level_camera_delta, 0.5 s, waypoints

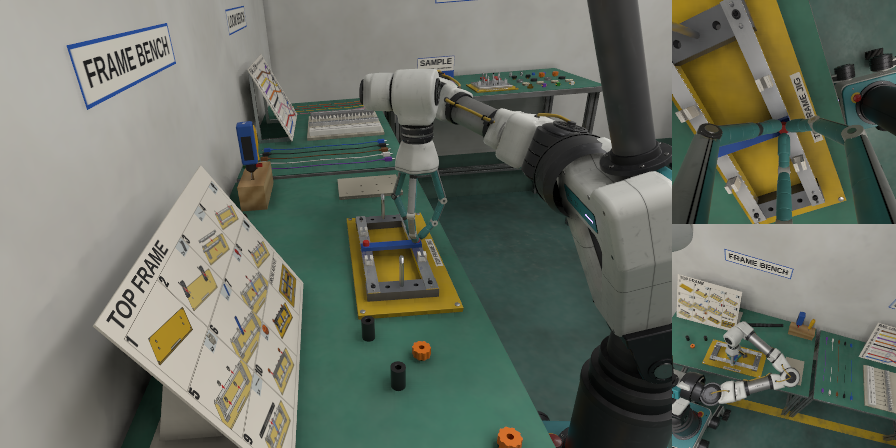R 134 465 827, 0 100 0, 64 -1 -77, 7, tips 0 -10 199, 8 5 198, -9 5 199. Base. Camera 510, -3 46 89, 100 7 0

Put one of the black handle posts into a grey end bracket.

R500500500500500500524t500487500i511507501m490506500 B500500500
